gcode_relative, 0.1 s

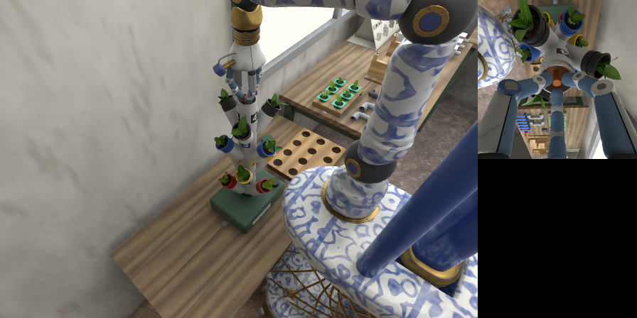R 399 49 537, 1 -1 -100, 85 -53 1, 16, tips 0 -16 147, 14 8 147, -14 8 147. Base. Camera 15 505 980, 44 -47 -77, -75 -66 -3

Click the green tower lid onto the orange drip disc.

G91 G1 X3.5 Y-8.3 Z7.8 A0.0 B0.0 C-0.5 S27.7
M100 (thumb) 0.0 -5.0 0.0
M100 (index) 5.0 3.0 0.0
M100 (middle) -5.1 3.0 0.0
